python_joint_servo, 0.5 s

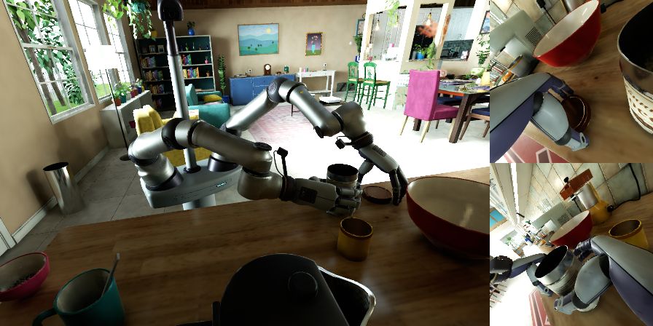R joints -20 68 43 62 33 -10, 696 187 71, -13 94 -32, 99 14 -1, 86, tips 16 -1 136, 27 101 138, 6 102 138, -16 101 134. L joints 0 46 70 -49 35 44, 720 330 15, 0 0 -100, -96 -28 0, 94, tips 17 1 136, 28 -109 138, 6 -111 138, -16 -102 134. Camera 1046 -317 415, -79 46 -41, 52 85 -5
right.servo_j([-0.347, 1.180, 0.744, 1.077, 0.580, -0.180])
right.gripper.move(0.086)
right.move_thumb(0.016, -0.001, 0.136)
right.move_index(0.027, 0.101, 0.138)
right.move_middle(0.006, 0.102, 0.138)
right.move_ring(-0.016, 0.101, 0.134)
left.servo_j([-0.004, 0.799, 1.217, -0.854, 0.613, 0.767])
left.gripper.move(0.094)
left.move_thumb(0.017, 0.001, 0.136)
left.move_index(0.028, -0.109, 0.138)
left.move_middle(0.006, -0.111, 0.138)
left.move_ring(-0.016, -0.102, 0.134)

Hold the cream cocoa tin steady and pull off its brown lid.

right.gripper.move(0.104)
right.move_thumb(0.016, -0.009, 0.136)
right.move_index(0.028, 0.110, 0.138)
right.move_middle(0.005, 0.112, 0.138)
right.move_ring(-0.017, 0.112, 0.134)
left.servo_j([-0.004, 0.799, 1.216, -0.853, 0.613, 0.766])
left.gripper.move(0.106)
left.move_thumb(0.016, 0.009, 0.136)
left.move_index(0.028, -0.111, 0.138)
left.move_middle(0.005, -0.115, 0.138)
left.move_ring(-0.017, -0.111, 0.134)
